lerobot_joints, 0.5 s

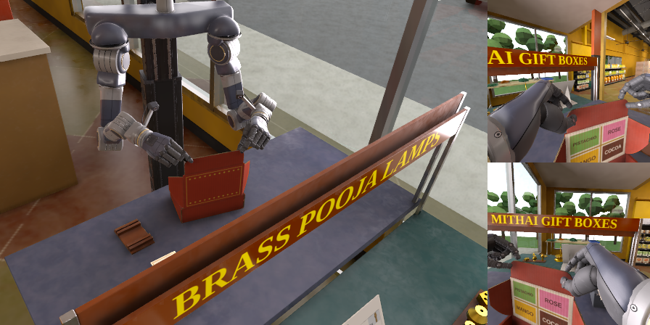R joints 34 18 -35 111 49 -50 6, 540 -73 258, 41 70 -58, 82 0 57, 5, tips 16 32 123, 16 61 124, 7 43 73, -10 40 65, -21 39 59. L joints 42 19 -38 111 56 -51 3, 541 101 260, 41 -71 -57, -82 -1 -57, 6, tips 15 -32 124, 16 -63 125, 6 -43 73, -10 -40 66, -21 -39 59. Torso joints 585. Base. Camera 1448 -331 963, -72 35 -60, 39 92 7
{"right_j1.pos": 34.2, "right_j2.pos": 18.0, "right_j3.pos": -35.4, "right_j4.pos": 111.4, "right_j5.pos": 49.3, "right_j6.pos": -49.5, "right_j7.pos": 6.4, "right_grip.pos": 5, "right_thumb_x.pos": 15.6, "right_thumb_y.pos": 32.3, "right_thumb_z.pos": 123.3, "right_index_x.pos": 15.9, "right_index_y.pos": 60.7, "right_index_z.pos": 124.1, "right_middle_x.pos": 6.6, "right_middle_y.pos": 43.2, "right_middle_z.pos": 73.0, "right_ring_x.pos": -9.8, "right_ring_y.pos": 40.1, "right_ring_z.pos": 65.1, "right_little_x.pos": -21.3, "right_little_y.pos": 39.1, "right_little_z.pos": 58.9, "left_j1.pos": 41.6, "left_j2.pos": 19.3, "left_j3.pos": -37.8, "left_j4.pos": 110.7, "left_j5.pos": 56.0, "left_j6.pos": -51.3, "left_j7.pos": 3.1, "left_grip.pos": 6, "left_thumb_x.pos": 15.2, "left_thumb_y.pos": -32.1, "left_thumb_z.pos": 123.7, "left_index_x.pos": 15.7, "left_index_y.pos": -63.0, "left_index_z.pos": 124.9, "left_middle_x.pos": 6.3, "left_middle_y.pos": -43.2, "left_middle_z.pos": 73.4, "left_ring_x.pos": -9.9, "left_ring_y.pos": -40.1, "left_ring_z.pos": 65.7, "left_little_x.pos": -21.5, "left_little_y.pos": -39.1, "left_little_z.pos": 59.2, "t1.pos": 585.5, "forward.pos": 0.0, "left.pos": 0.0, "turn_left.pos": 0.0}

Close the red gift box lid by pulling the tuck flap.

{"right_j1.pos": 35.9, "right_j2.pos": 10.3, "right_j3.pos": -36.9, "right_j4.pos": 110.4, "right_j5.pos": 58.8, "right_j6.pos": -39.8, "right_j7.pos": -13.5, "right_grip.pos": 0, "right_thumb_x.pos": 15.0, "right_thumb_y.pos": 39.0, "right_thumb_z.pos": 124.8, "right_index_x.pos": 16.4, "right_index_y.pos": 55.2, "right_index_z.pos": 125.7, "right_middle_x.pos": 6.5, "right_middle_y.pos": 43.1, "right_middle_z.pos": 73.1, "right_ring_x.pos": -9.9, "right_ring_y.pos": 40.2, "right_ring_z.pos": 66.0, "right_little_x.pos": -21.4, "right_little_y.pos": 38.8, "right_little_z.pos": 59.8, "left_j1.pos": 43.1, "left_j2.pos": 11.3, "left_j3.pos": -38.8, "left_j4.pos": 109.7, "left_j5.pos": 65.7, "left_j6.pos": -43.1, "left_j7.pos": -17.3, "left_grip.pos": 0, "left_thumb_x.pos": 15.6, "left_thumb_y.pos": -38.3, "left_thumb_z.pos": 124.4, "left_index_x.pos": 16.3, "left_index_y.pos": -56.3, "left_index_z.pos": 125.6, "left_middle_x.pos": 6.4, "left_middle_y.pos": -43.4, "left_middle_z.pos": 73.1, "left_ring_x.pos": -9.9, "left_ring_y.pos": -40.2, "left_ring_z.pos": 66.4, "left_little_x.pos": -20.6, "left_little_y.pos": -39.1, "left_little_z.pos": 59.3, "t1.pos": 585.5, "forward.pos": 0.0, "left.pos": 0.0, "turn_left.pos": 0.0}
